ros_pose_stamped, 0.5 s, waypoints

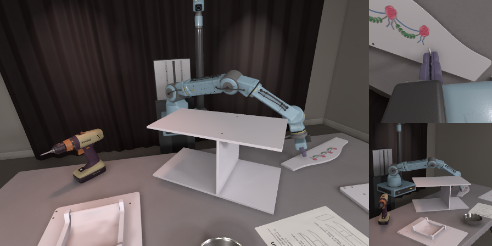R 569 551 33, 22 27 -94, 81 -59 2, 2. Base. Camera 1314 -108 519, -93 11 -34, 14 99 -5
pose: {position: {x: 0.5690, y: 0.5513, z: 0.0328}, orientation: {x: -0.877, y: -0.447, z: -0.161, w: 0.073}}
gripper: {position: 0.0022}
base: {forward: 0.0000, left: 0.0000, turn_left: 0.000}

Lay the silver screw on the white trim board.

pose: {position: {x: 0.5691, y: 0.5507, z: 0.0259}, orientation: {x: -0.877, y: -0.447, z: -0.162, w: 0.073}}
gripper: {position: 0.0182}
base: {forward: 0.0000, left: 0.0001, turn_left: 0.000}
